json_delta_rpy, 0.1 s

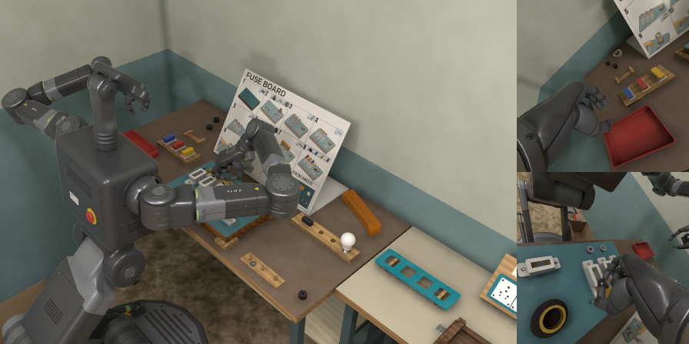R 401 -61 100, -1 -1 -100, -66 75 0, 7, tips 17 31 107, 18 62 108, 6 44 67, -10 42 60, -21 40 54. L 362 408 174, 0 0 -100, -100 0 0, 28, tips 15 -25 124, 24 -68 125, 6 -68 126, -10 -40 66, -22 -39 59. Base. Camera -507 -1193 1272, 53 58 -62, 74 -67 1

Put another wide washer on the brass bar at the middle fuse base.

{"right": {"position": {"x": 6.9, "y": 18.2, "z": 0.5}, "grip": 0.00, "thumb": {"thumb_x": 0.0, "thumb_y": 1.0, "thumb_z": 0.0}}}
